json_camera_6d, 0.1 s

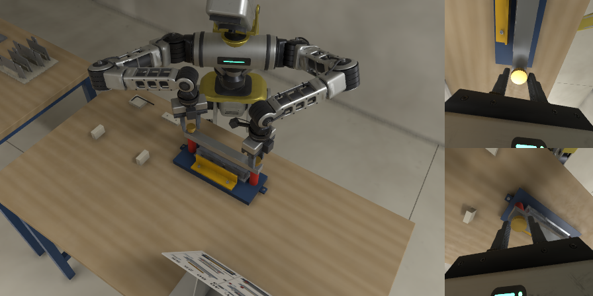R -108 -75 1324, -1 64 77, 97 -18 16, 38. L 109 38 1236, -1 64 77, 64 -59 50, 38. Base. Camera 1119, 1 -64 -77
{"right": {"position": [-0.108, -0.075, 1.324], "rotation": [-0.242, -0.748, 0.618, 0.970, -0.180, 0.162], "gripper": 0.038}, "left": {"position": [0.109, 0.038, 1.236], "rotation": [-0.771, -0.494, 0.401, 0.636, -0.588, 0.500], "gripper": 0.038}, "base": [0.000, 0.000, 0.000]}

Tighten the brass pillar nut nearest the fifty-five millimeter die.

{"right": {"position": [-0.108, -0.075, 1.324], "rotation": [-0.650, -0.592, 0.477, 0.760, -0.494, 0.423], "gripper": 0.038}, "left": {"position": [0.109, 0.039, 1.236], "rotation": [-0.974, -0.183, 0.133, 0.226, -0.747, 0.625], "gripper": 0.038}, "base": [0.000, 0.000, 0.000]}
